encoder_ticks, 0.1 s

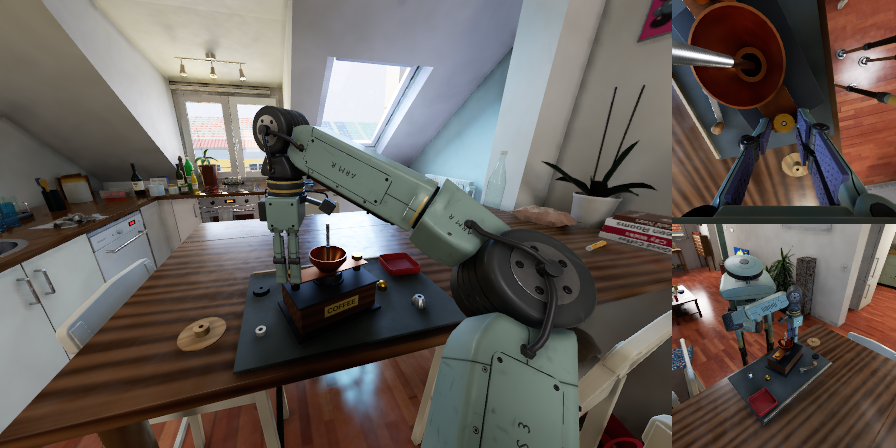R joints 30 124 -62 89 -53 112 153, 603 192 128, 1 2 -100, -98 -22 -1, 32. Torso joints 599. Base. Head 13 19. Camera 247 21 351, 92 21 -32, 22 -97 0
2387,3459,1337,3057,1443,3326,3787,32,599,0,0,2048,2195,2264

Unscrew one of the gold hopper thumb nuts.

2381,3436,1360,3064,1426,3339,3678,19,599,0,0,2048,2195,2264
